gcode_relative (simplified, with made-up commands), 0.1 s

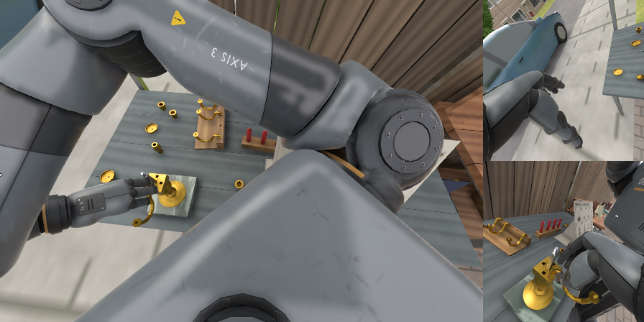R 344 84 191, 20 -29 -93, -44 -88 18, 17, tips 16 30 123, 25 64 125, 6 64 125, -13 40 66. L 346 498 409, 0 0 -100, -100 0 0, 96, tips 17 13 122, 29 -106 123, 6 -107 125, -18 -107 121. Base. Head -39 64. Camera 99 -38 591, 34 -27 -90, -63 -78 0

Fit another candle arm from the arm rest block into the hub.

T1 G91 G1 X-2.4 Y-4.8 Z11.0 A0.0 B0.0 C0.5 S17.7
